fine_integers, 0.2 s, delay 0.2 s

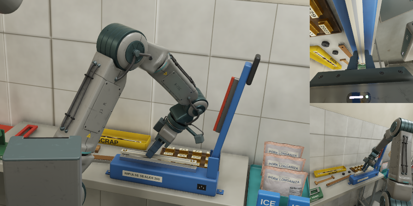R 360 -267 943, 19 50 -84, -93 36 0, 17. Base. Camera -885 -93 1602, 92 -13 -36, -12 -99 5
35962,-26739,94314,-14973,21751,4427,1686,0,0,0

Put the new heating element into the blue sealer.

35984,-26771,93056,-14969,21757,4419,0,-1,0,-3
